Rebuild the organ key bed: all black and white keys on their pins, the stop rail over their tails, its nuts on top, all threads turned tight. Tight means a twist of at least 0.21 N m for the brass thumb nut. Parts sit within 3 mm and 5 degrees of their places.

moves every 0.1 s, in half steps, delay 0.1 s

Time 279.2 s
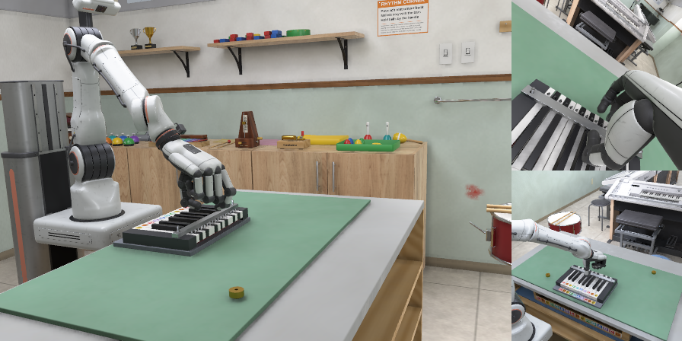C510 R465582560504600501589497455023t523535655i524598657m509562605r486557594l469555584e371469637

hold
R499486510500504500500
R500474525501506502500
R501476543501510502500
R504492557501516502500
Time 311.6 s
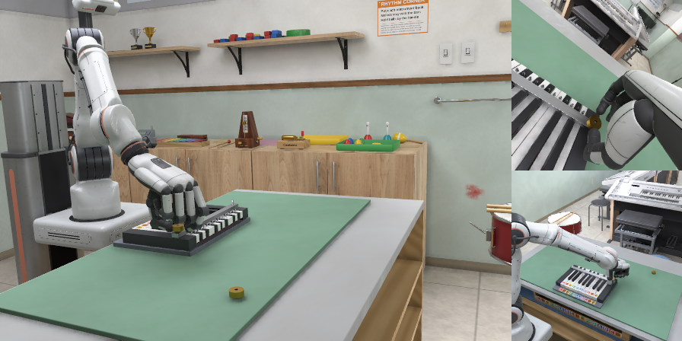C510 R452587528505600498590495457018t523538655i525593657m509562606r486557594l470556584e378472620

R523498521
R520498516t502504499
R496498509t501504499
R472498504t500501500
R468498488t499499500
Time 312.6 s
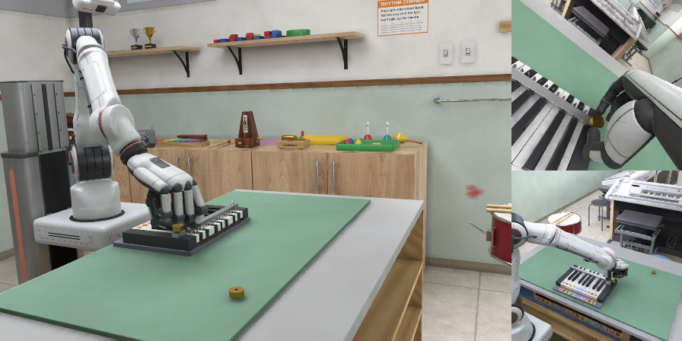C510 R451587530505600498590495457016t524541654i525593657m509562606r486557594l470556584e377472621

R498498501500482500500
R498498501500460500500
R500498500501440502500
R501496502501430502500
R500496500500424500500
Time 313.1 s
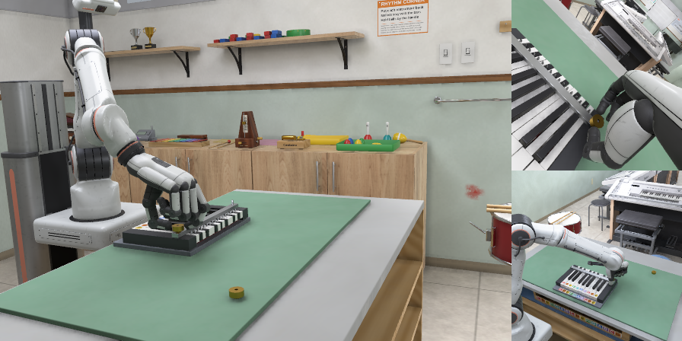C510 R451586530504600499599495489016t524541654i525593657m509562606r486557594l470556584e379474615

R500498500502424499500
R501500502503424501500
R501502502504424503500
R501500502504426503500
R501500502504430503500
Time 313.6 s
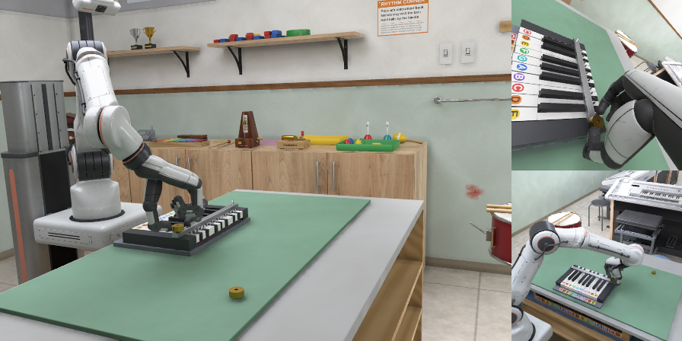C510 R451586530504600501582496557016t524540654i525593657m509562606r486557594l470556584e386483596

R502500503503444501500
R502502503503458501500
R499502503504476503500
R499504503
hold
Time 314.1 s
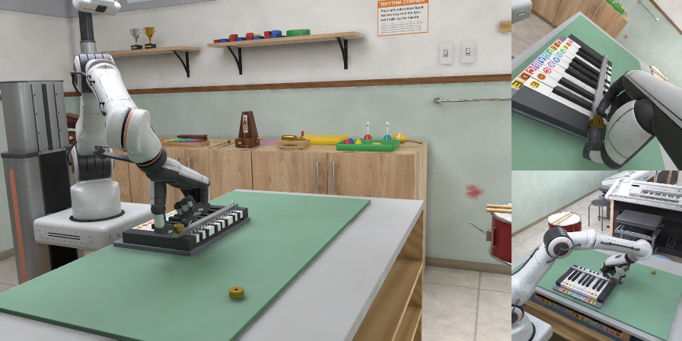C510 R451587530503600504554495584016t524540654i525593657m509562606r486557594l470556584e393493586

R498500501
hold
hold
Rt500503500i500497500
Rt500505500i500495500
Ri500495500
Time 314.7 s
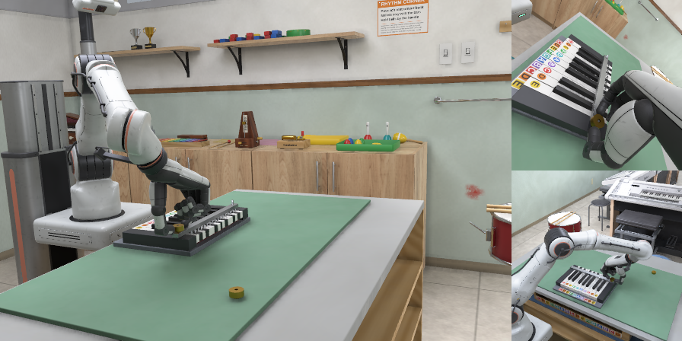C510 R451587530502600505554495584014t524542654i525592657m509562606r486557594l470556584e394493585

Rt500498500i501494499
Rt500500499i501497498
Rt501508496i502491495m500500496r500500497l500500498
Rt502516494i503486493m500499495r500500496l501500496
Rt501512496i502489495r500500496
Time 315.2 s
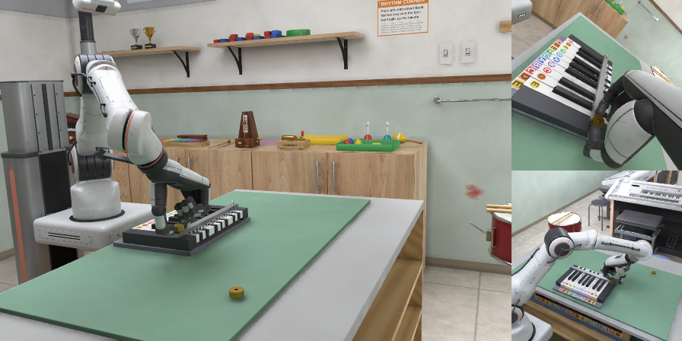C510 R451587530502600505554495584009t525544654i525587656m509562603r486557592l470556583e394493585

Rt501512496i502488495m500500495r500500496l501501496
Rt501512496m500500495r500500496l501501496
Rr500500496
R499498503i502487494m500500496r500501496l500501497
Rm500500496r499501496l500501497
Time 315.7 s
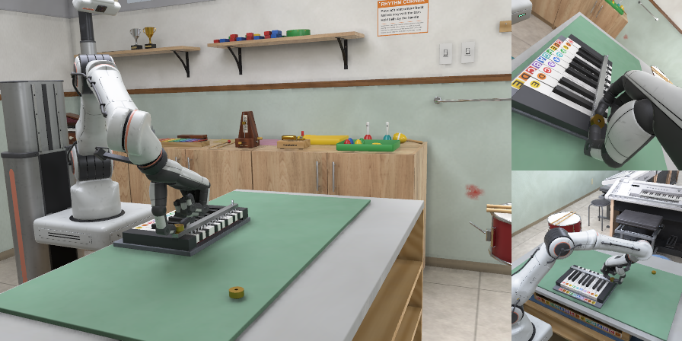C510 R451587530502600505554495584008t524545654i526587656m509561596r487557586l471557577e394493585

hold
Rt502512495m500501496r499501496l500501497
hold
R497498504
Rm500502498r500502499l500501499
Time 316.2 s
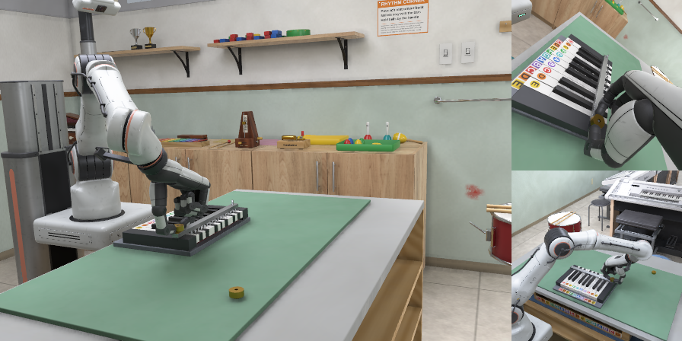C510 R451587530502600505554495584008t524545654i526587656m509562590r486558581l469559573e394493585

Rt502513495r500502499
Rt502515494i502485493r500502499
Rt502517493i502484492r499502499
R499496503499508498500t503517493
R499496503499524498500i503484492
R499496503500534500500
R499496503500536500500
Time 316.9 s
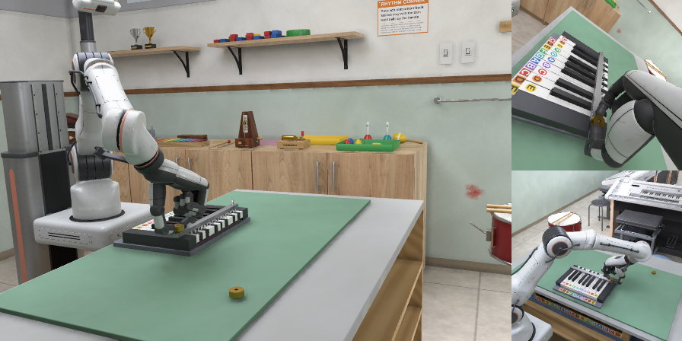C510 R451587530503600504563495577009t524545654i525586656m509564589r485561579l469560572e392491587

R497496504499538498500
R497496504499538498500
R497496504499538498500
R499496503497538499500
R499496503497538499500
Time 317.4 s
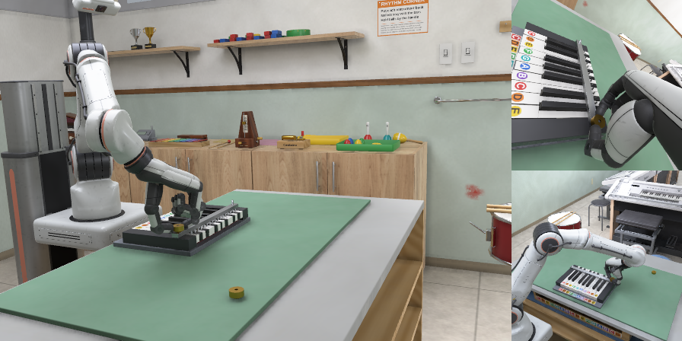C510 R451587530504600504586495551009t524545654i525586656m509564589r485561579l469560572e387485594

R499496503499538498500
R497496502499538498500
R497496504497536499500
R497496504497538499500
R499496503499538498500
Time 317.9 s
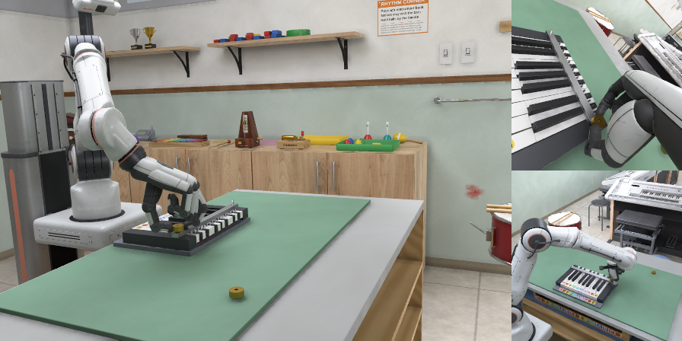C510 R451587530504600502598495519009t524545654i525586656m509564589r485561579l469560572e383479603

R498496501499538498500
R497496502497536499500
R497496504497538499500
R497496504497538499500
R497496504497536499500
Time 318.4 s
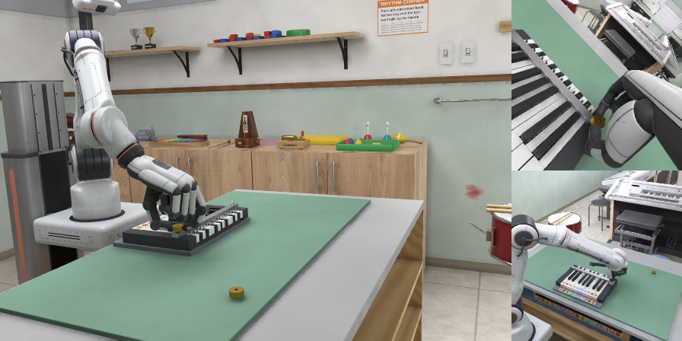C510 R451587530505600500599495484009t524546654i525586656m509564589r485561579l469560572e380475612

R497496504497536499500
R497496502497538499500
R497496502497538499500
R497496504497538499500
R497496504500538500500
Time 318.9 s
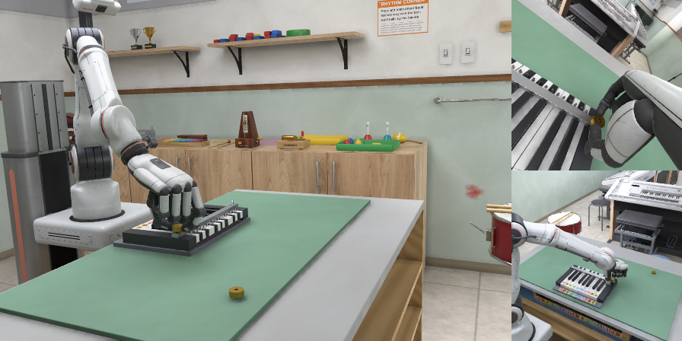C510 R451587530505600498587495451008t524546654i525587656m509564589r485561579l469560572e377472621

R497496502500536500500
R497496502497534499500
R497496504497530499500
R497496504498526501500
R497496502498522501500
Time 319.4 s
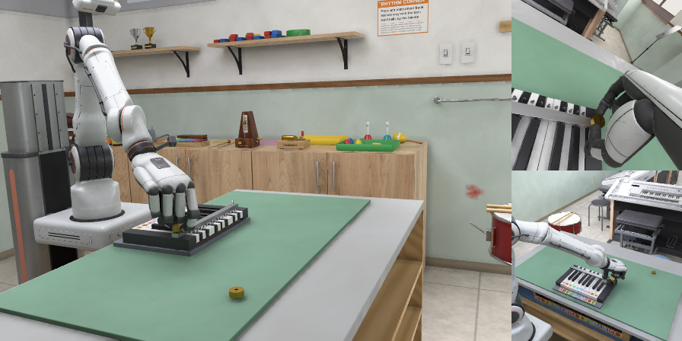C510 R451587530504600497568495427008t524546654i525587656m509564589r485561579l469560572e376471627

R497496504498520501500
R497496504500518500500
R497496504499518498500
R497496502499518498500
R497496502500518500500
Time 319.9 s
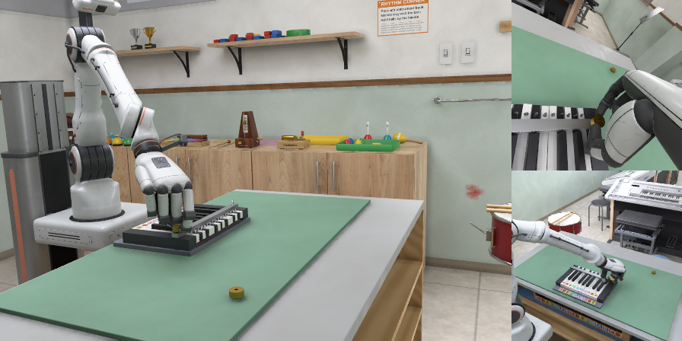C510 R450587530504600496553495416008t524546654i525587656m509564589r485561579l469560572e376470629

R497496504498520501500
R497496504498524501500
R497496504500528500500
R497496504500532500500
R497496502498528501500
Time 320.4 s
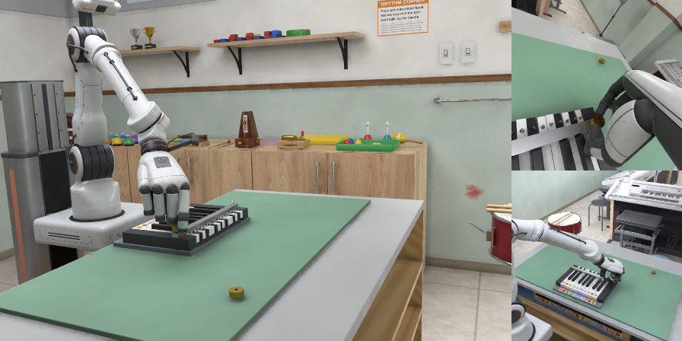C510 R450587530502600496534495406008t525546654i525587656m509564589r485561579l469560572e376470630

hold
hold
hold
R498498501
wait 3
R498498501
hold
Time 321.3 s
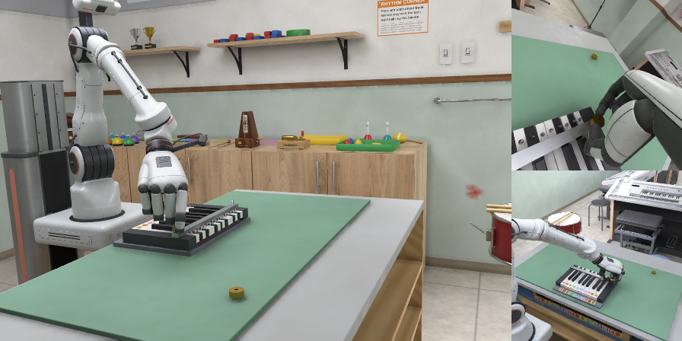C510 R450587530501600495525494403009t525545654i525587657m509564589r486561579l468560572e378470630

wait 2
Rt502511495i502488495
Rt501503499i501496499r501500500l499500500
Rt500499500i500501500
Rt500499500
Rt500498500i500502500
Rt500498500i500502500r499500500l501500500
Rt500496500i500503499
Rt500497500i499503499
Rt500499500m500499505r500499502l501500502
Rm500499508r500499505l502496505
Rt500500501m500499508r500498505l502495506
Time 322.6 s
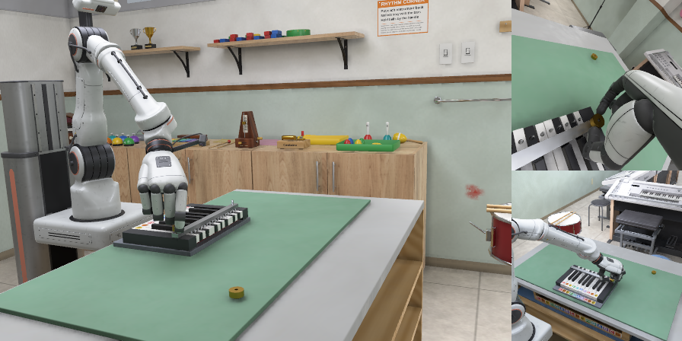C510 R450587530501600495525494403016t525540654i524592656m509564590r486560580l468560573e377470630

Rm500500509r500498509l501499506
Rm500500508l501500504
Rm500499507r500499507l501499504
Rm500500503r500500503l501498504
Rm500500502r500500503l500500503
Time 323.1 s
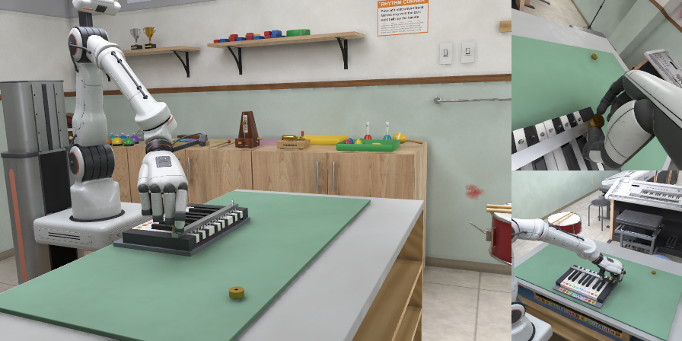C510 R450587530501600495525494403016t525540655i524593656m509562603r486558591l470556581e377470630

Rm500500501r500500502
R500500500l500501501
hold
hold
R498498501499498498500t499500500
R498496501500488500500
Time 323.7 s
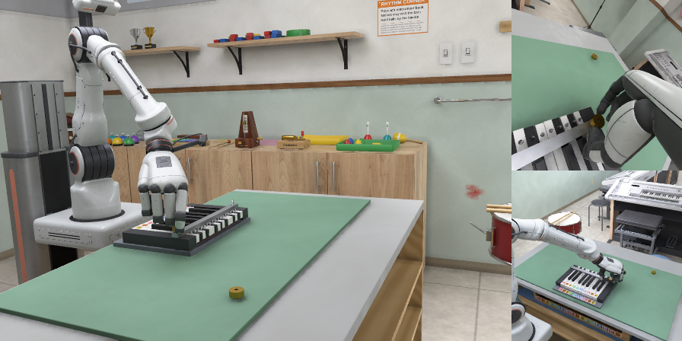C510 R450587530501600495525494403016t525540655i524593656m509562605r486557594l469556584e378470630

R498494501500476500500
R498492501500470500500
R497494502500472500500
R498494501499476498500
R499496498501478497500
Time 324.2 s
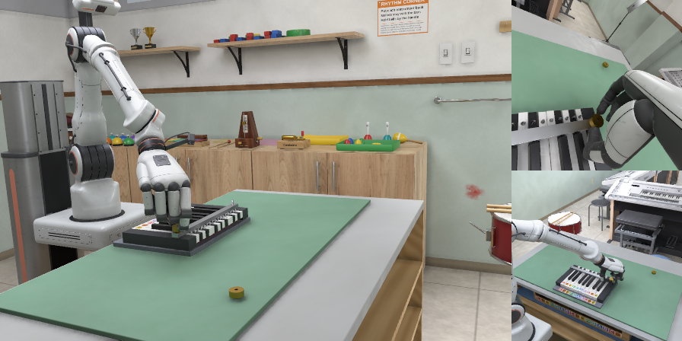C510 R450586530502600495546495411016t524541655i524593656m509562605r486557594l469556584e376470631

R499498498500478500500
R500498500500480500500
R498498501500480500500
R498498501500480500500
R501498502502478499500
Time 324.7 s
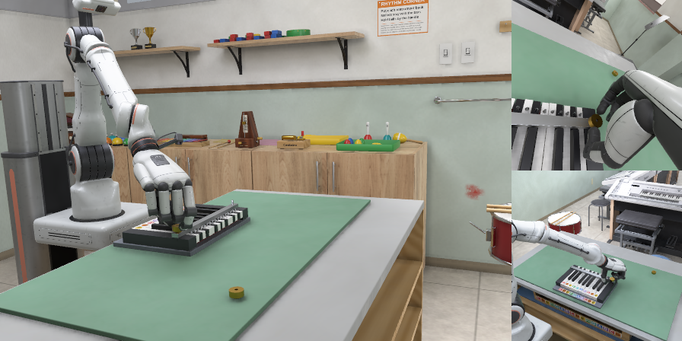C510 R450586530503600495562495422016t524541655i524593656m509562605r486557594l469556584e375470630

R500498500502478499500
R500498500500472500500
R500498500499468498500
R500498500499466498500
R500498500500464500500
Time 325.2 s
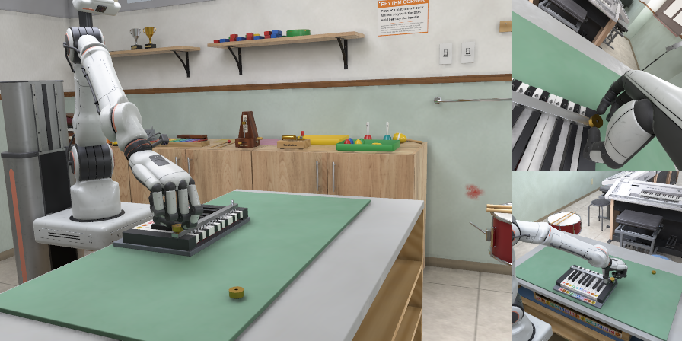C510 R450586530504600496580494440016t524541655i524593656m509562605r486557594l469556584e376471627

R500498500500460500500
R500500500500444500500
R500500500502428499500
R500502500502420499500
R500502500503422501500
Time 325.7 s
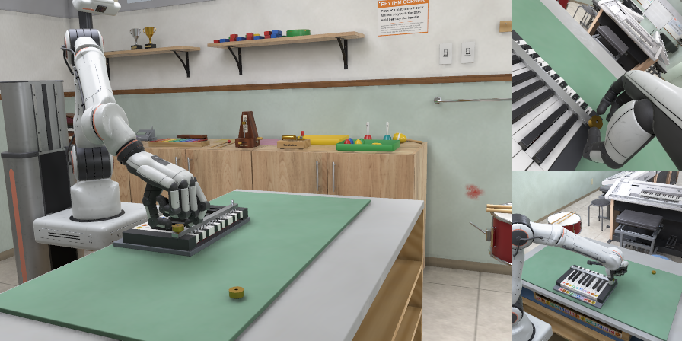C510 R451585530506600498599494488016t524541655i524593656m509562605r486557594l469556584e378473616

R498502501503432501500
R498500501503446501500
R498504501501468502500
R499506503
R497506504
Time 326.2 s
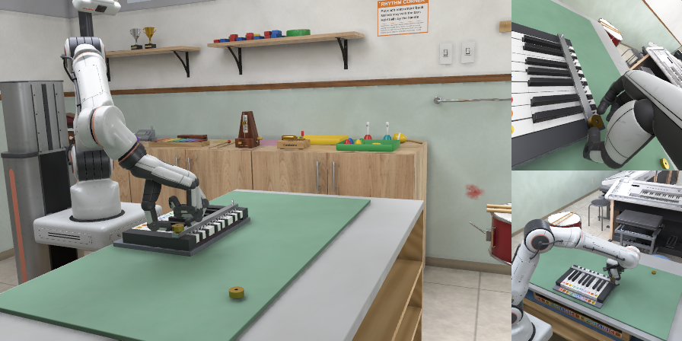C510 R451586530506600501593494535016t524541655i524593656m509562605r486557594l469556584e384480600

hold
hold
hold
R500500500501500502500
R500502500
hold
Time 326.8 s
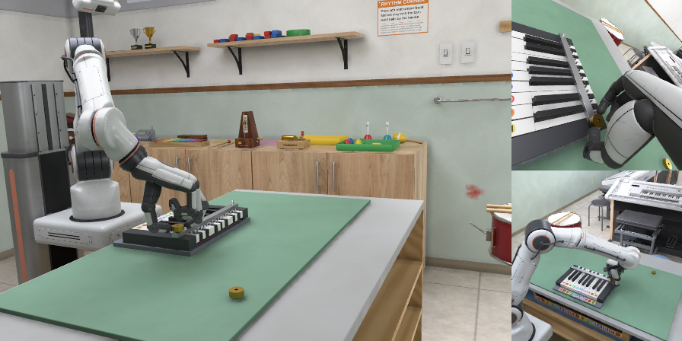C510 R451587530505600502593495535016t524541655i524593656m509562605r486557594l469556584e384481599

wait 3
Rt500502500i500498501
Rt500505500i500496501
Ri501495500
Ri501494500
Rt500497500i500498500
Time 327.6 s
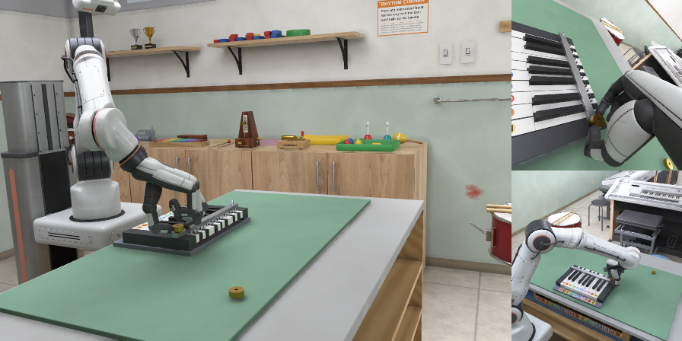C510 R451587530505600502593495535011t524544655i525590657m509562605r486557594l469556584e384481599

Rt501504497i501494497m500500498r500500498l501500499
Rt502512494i502488493m500500495r500500496l501501496
Ri503487493r500500496
Rt501507498i502492497m500500495r500500496l501501496
Ri501492497m500500496r500500496l501501497
Rt501508497i501490496m500500496r500500496l501501497
Rm500500496r500501496l500501497
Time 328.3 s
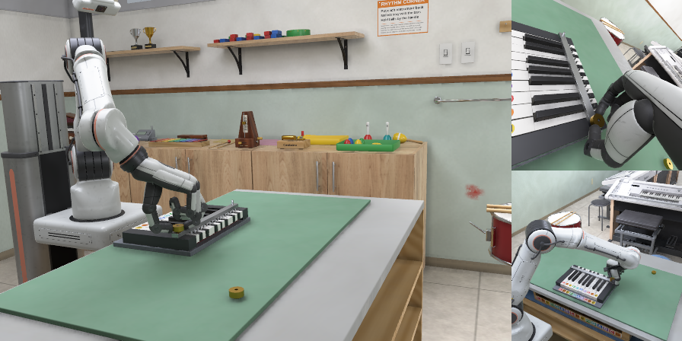C510 R451587530505600502593495535009t524545654i526588656m509562598r486557588l470557579e384481599

Rt501509497m500500496r500501496l500501497
Rm500500496r500501496l500501497
Rm500500496r500501496l500501497
hold
R499496503m500501497r499501497l500501498
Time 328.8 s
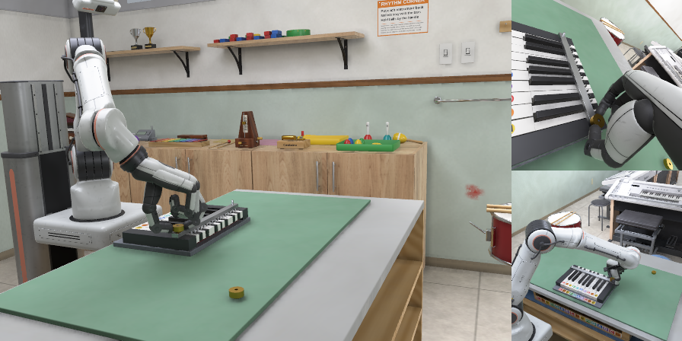C510 R451587530505600502593495535008t524545654i525587656m509562592r486558582l469559574e384481599

hold
Rm500502498r499502498
R498496501502500499500
hold
R498496501500508500500
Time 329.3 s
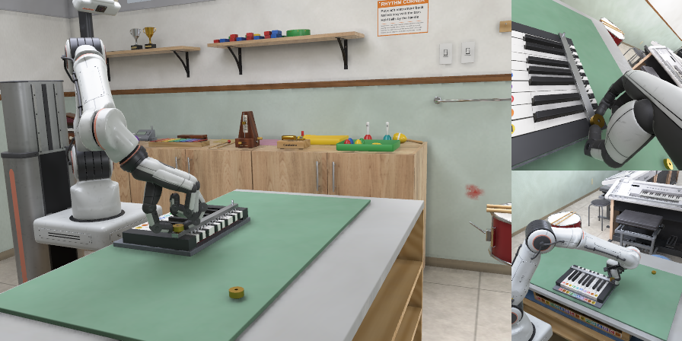C510 R451587530505600502593495535009t524545654i525587656m509564589r486560579l469560572e384481599

R497496502500522500500
R497496502500532500500
R498496501500536500500t502510496i502489495r500501500
R498496501497538499500t502512495i502487494
R497496502497538499500t503514494i503486493
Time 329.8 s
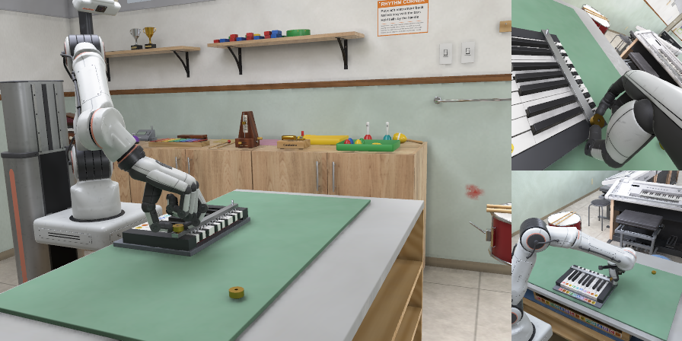C510 R451587530505600502599495515009t523545654i525587656m509564589r486560579l469560572e382478604

R497496502497536499500t503516494i503484493
R498496501500536500500t504517493i504482492
R498496501500538500500
R497496502497538499500i502483491
R497496504497536499500i501483491
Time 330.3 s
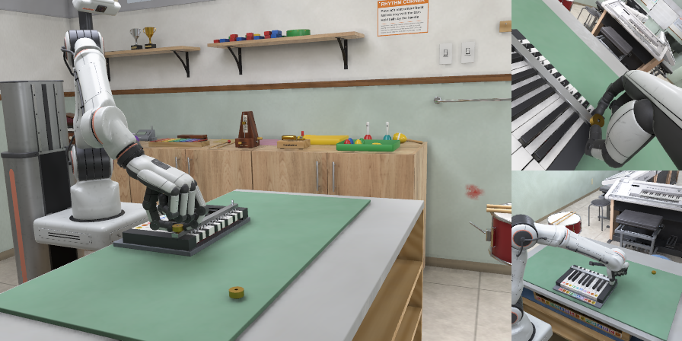C510 R451587529505600501598495479008t523546654i527586657m509564589r486561580l469560572e379474614

R497496504498536501500
R497496502498536501500
R497496504498536501500
R497496504498536501500
R497496504498536501500
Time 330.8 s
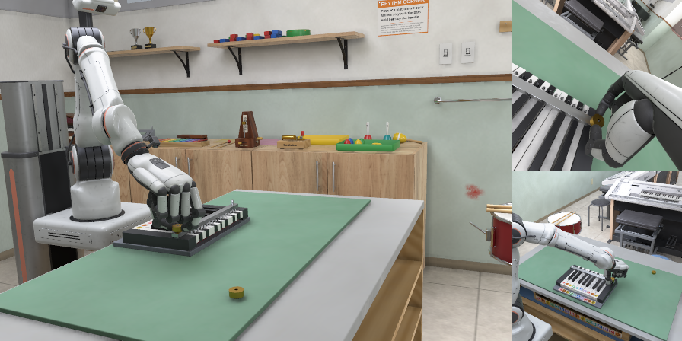C510 R451587530504600498585496448008t523546654i525586656m509564589r486561580l469560572e377471623

R497496502498534501500
R497496502498530501500
R497496504498526501500
R497496504500522500500
R497496504500518500500
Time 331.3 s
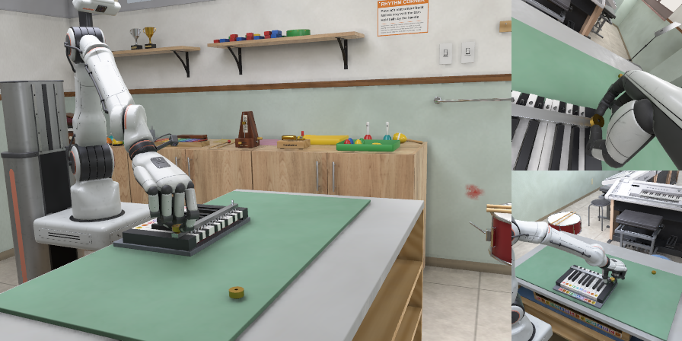C510 R450587530503600497566496425008t522546654i525586656m509564589r486561580l469560572e376470628

R497496502498518501500
R497498502498518501500t507517492
R497496504500518500500
R497496502500516500500
R497496502498512501500
